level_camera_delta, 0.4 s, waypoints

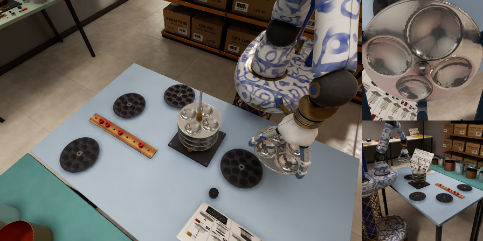R 288 524 261, 1 100 -1, 97 -1 -23, 142, tips 0 -87 144, 74 43 144, -74 42 144. Base. Camera 1515, -2 82 58, 100 3 0

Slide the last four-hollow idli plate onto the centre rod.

R437432539501524500499t500505502i493495504m506497503 B500500500
